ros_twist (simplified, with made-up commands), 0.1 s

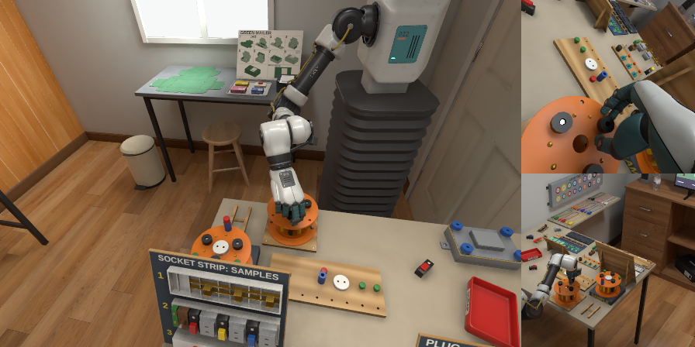R 485 -359 115, -1 -1 -100, 94 35 -1, 31, tips 14 24 125, 24 70 126, 6 70 125, -10 40 65, -21 39 59. Base. Camera 978 -398 685, -76 -6 -65, -5 100 -4

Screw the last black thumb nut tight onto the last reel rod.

twist: {linear: {x: 0.012, y: 0.000, z: 0.002}, angular: {x: -0.01, y: -0.08, z: 1.84}}
gripper: {position: 0.031}
thumb: {thumb_x: 0.000, thumb_y: 0.000, thumb_z: 0.000}
index: {index_x: 0.000, index_y: 0.000, index_z: 0.000}
middle: {middle_x: 0.000, middle_y: 0.000, middle_z: 0.000}
ring: {ring_x: 0.000, ring_y: 0.000, ring_z: 0.000}
little: {little_x: 0.000, little_y: 0.000, little_z: 0.000}
cmd_vel: {linear: {x: 0.000, y: 0.000}, angular: {z: 0.00}}
